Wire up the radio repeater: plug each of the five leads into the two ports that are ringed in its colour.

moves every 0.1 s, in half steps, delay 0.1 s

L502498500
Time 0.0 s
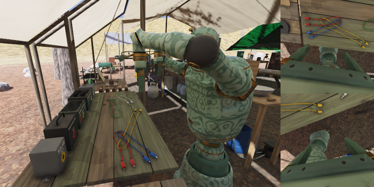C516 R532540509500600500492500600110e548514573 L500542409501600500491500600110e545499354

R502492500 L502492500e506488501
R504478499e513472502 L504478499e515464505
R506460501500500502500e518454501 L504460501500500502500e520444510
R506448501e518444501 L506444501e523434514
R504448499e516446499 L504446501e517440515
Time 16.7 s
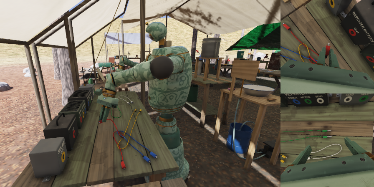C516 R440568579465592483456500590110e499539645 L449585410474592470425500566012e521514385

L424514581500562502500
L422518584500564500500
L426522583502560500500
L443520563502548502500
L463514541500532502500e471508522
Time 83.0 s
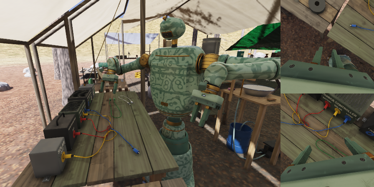C516 R441569485482592466411500546095e449543570 L557570375466592479447500585030e648515387

R556524398498466500492e487578384
R563528389498460500500e495574375
R565528390500460500491e506562377
R565526390498462500500e516554379
R565526390498462500491e528546385
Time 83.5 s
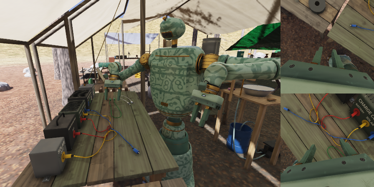C516 R453575461492592462402500520079e448558545 L557570375467592479447500585030e648515387

R564528393498462500500e535540390
R563530391498460500491e543534390
R564530393498462498500e548528396
R564528393498462498491e554520398
R564528395498462498500e557512402
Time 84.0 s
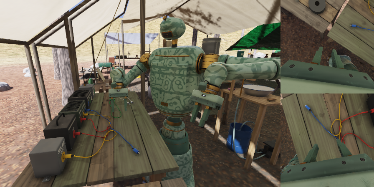C516 R469583432506592462401500485061e456567516 L557571375467592479447500585030e648515387

R564530393498462498491e559502404
R564530393498462500500e562492405
R564530395498462500491
R564530395498462498500
R560528397498464498496
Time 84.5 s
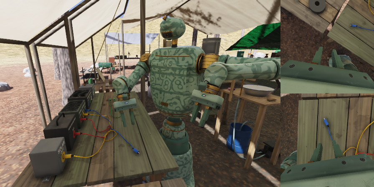C516 R485591404518592467412500452034e471566489 L557571375467592479447500585030e648515387

R548522420498472498500
R533516447496482501500
R514510475496492501500
hold
hold
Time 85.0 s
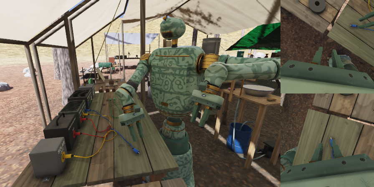C516 R495596386526592471425500433030e484556473 L557570375466592479447500585030e648515387

hold
hold
R493514497
R487530494500500498500
R482542493
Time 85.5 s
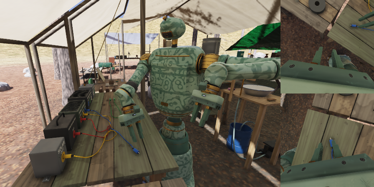C516 R494597385525592471425500434030e484556473 L557570375466592480447500585030e648515387

R482546493
R489546496
R498540498
R500528500
R500516500
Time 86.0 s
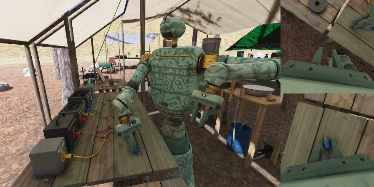C516 R491609384526592471425500433030e486556472 L557570375466592480447500585030e648515387

hold
hold
R500502500500500500470
hold
hold
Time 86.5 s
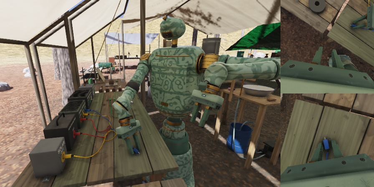C516 R491611384526592471425500433028e486556471 L557570375466592479447500585030e648515387

hold
hold
hold
R493482518502504500500
R482462534502508500500
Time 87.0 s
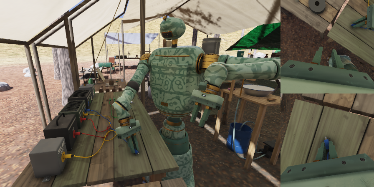C516 R491610384526592471425500434012e486555471 L557571375466592480447500585030e648515387

R467438553500510500500
R460424568500514498500
R452422580500522500500
R447430587502528500500
R442446592502536500500
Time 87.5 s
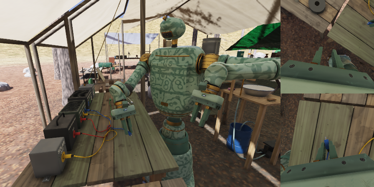C516 R482594400521592466416499446012e474564485 L557570375466592480447500585030e648515387

R439460599502540498500
R437474601502544498500
R436482603504546499500e453508596
R436488605504546499500e459506599
R434492608502548500500e465500606
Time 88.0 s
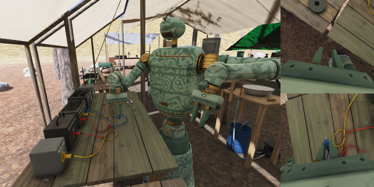C516 R465585428506592461401500485012e458568514 L557571375466592480447500585030e648515387

R434496608502548500500e469494609
R434498608502546500500e476488610
R434498608502548500500e480484612
R434498608502548500500e486478612
R436498607502548500500e492470611
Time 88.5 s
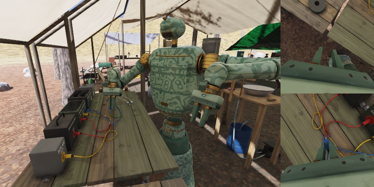C516 R449585456490592461404501527012e453565543 L557571375466592480447500585030e648515387

R435500610502548500500e498462612
R435500610502548500500e506456611
R437502609500546500500e514450607
R437504609502546500500e517442605
R439508609502548500500e522436596
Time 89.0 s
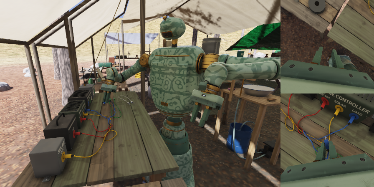C516 R435585482477592467420501560012e455556566 L557571375466592480447500585030e648515387

R437508611502548500500e531442590
R438510613502548502500e542468574
R438514613502548502500e555504555
R438516613502548502500e560528540
R440518613502548500500
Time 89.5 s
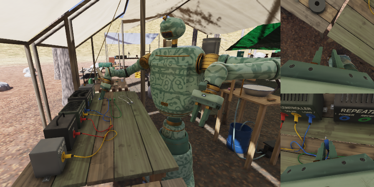C516 R419587510465592480452501588012e464547587 L557570375466592480447500585030e648515387

R445518608502546500500
R455516588502536500500
R472510558502524502500
R485506529502514502500
hold
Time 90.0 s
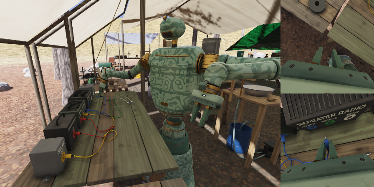C516 R408590531460591492481501598012e475552592 L557570375466592479447500585030e648515387

hold
R502500500
hold
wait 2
R494512477
R487526454500498500500
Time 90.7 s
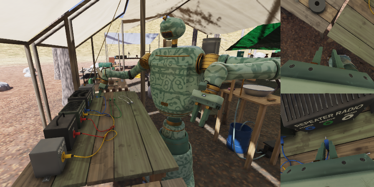C516 R407592530460592492482500598012e474552591 L557570375466592479447500585030e648515387

R482534438e455498466
R482534434e456506459
R475528444498498500500
R472518460
R478508478
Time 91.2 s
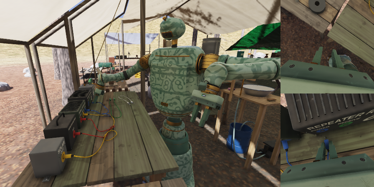C516 R401599517460592492481500598012e463553581 L557570375467592479447500585030e648515387

R486502490
hold
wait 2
R498498500
R494498499
R491498498
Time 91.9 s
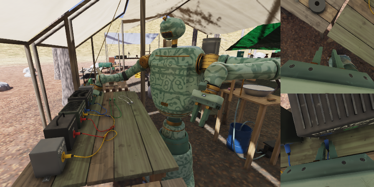C516 R399600516460591492481500598012e462554580 L557570375466592479447500585030e648515387

R491500498
R491500498
R489500498
R486498499
R481500497
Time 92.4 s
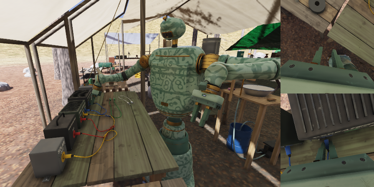C516 R398600515461592492481500598012e461554578 L557570375466592479447500585030e648515387

R479500496
R475500495
R471500495
R466500494
R494504499500500500500
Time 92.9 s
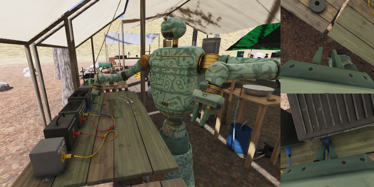C516 R398600515463593493481500598012e460554577 L558570375466592479447500585030e648515387

hold
hold
hold
R491500498
hold
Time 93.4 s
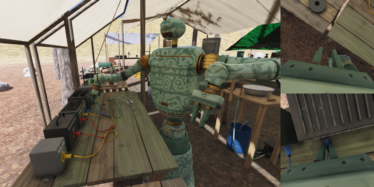C516 R398600515464593493481500598012e460553577 L557570375466592479447500585030e648515387

R494500499
R498500500
R502500502
R509500502
R513498504
hold
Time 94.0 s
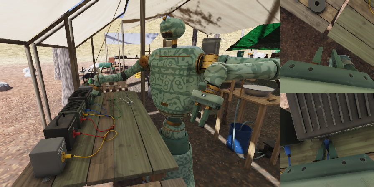C516 R398600515463593493481500598012e460553578 L557570375467592479447500585030e648515387

hold
R502500500
hold
hold
hold
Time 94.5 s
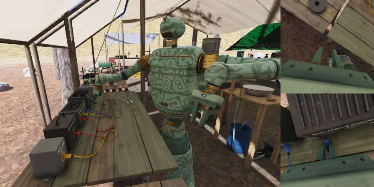C516 R399600515463593493481500598012e461553579 L557570375466592479447500585030e648515387

hold
hold
R500498502
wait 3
R501498504500500502500
R499496508499500504500
R498496509499500506500
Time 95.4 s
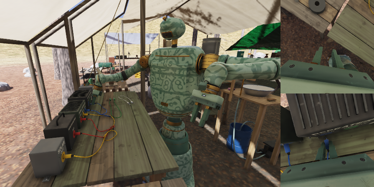C516 R399600516463593493481500598012e461553580 L557570375466592480447500585030e648515387

R492496503
R490498500
R487500498
R489500498
R489498496
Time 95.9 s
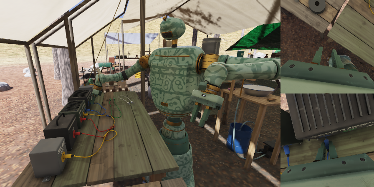C516 R397600517460592493481500598012e461553580 L557570375466592479447500585030e648515387

R489498498
R485498497
R483500497
R481500497
R479500498
